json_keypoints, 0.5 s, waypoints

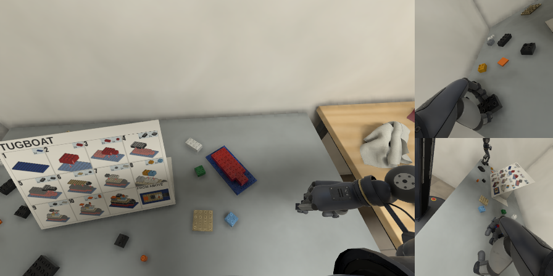R 245 -320 113, 0 -1 -100, 27 96 0, 22, tips 17 21 106, 17 72 107, 6 43 74, -10 40 66, -21 39 59. L 216 665 28, 2 1 -100, -80 -60 -3, 26, tips 15 -27 124, 23 -68 125, 7 -68 125, -10 -40 61, -21 -40 55. Base. Camera 124 -10 666, 60 -8 -79, -13 -99 0
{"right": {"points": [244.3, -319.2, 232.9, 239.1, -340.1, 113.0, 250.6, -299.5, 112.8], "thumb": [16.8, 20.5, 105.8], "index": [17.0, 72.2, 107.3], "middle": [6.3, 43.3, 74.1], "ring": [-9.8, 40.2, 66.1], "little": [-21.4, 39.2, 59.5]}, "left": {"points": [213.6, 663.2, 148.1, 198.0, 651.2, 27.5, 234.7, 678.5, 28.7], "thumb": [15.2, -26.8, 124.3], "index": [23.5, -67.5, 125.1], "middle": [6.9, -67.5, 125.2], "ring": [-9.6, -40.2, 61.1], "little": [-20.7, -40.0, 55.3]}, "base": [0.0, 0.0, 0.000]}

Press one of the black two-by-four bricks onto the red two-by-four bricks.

{"right": {"points": [244.2, -319.1, 232.5, 239.0, -340.3, 112.5, 250.6, -299.2, 112.4], "thumb": [16.8, 20.5, 105.9], "index": [17.0, 72.3, 107.4], "middle": [6.3, 43.8, 73.6], "ring": [-10.0, 39.9, 65.9], "little": [-21.0, 39.2, 59.0]}, "left": {"points": [214.1, 662.5, 238.8, 204.7, 654.9, 118.5, 229.4, 673.3, 119.3], "thumb": [17.3, -55.2, 114.2], "index": [21.7, -53.3, 121.1], "middle": [6.1, -53.2, 120.0], "ring": [-9.6, -41.1, 57.5], "little": [-21.0, -40.7, 52.7]}, "base": [0.3, 0.0, 0.001]}
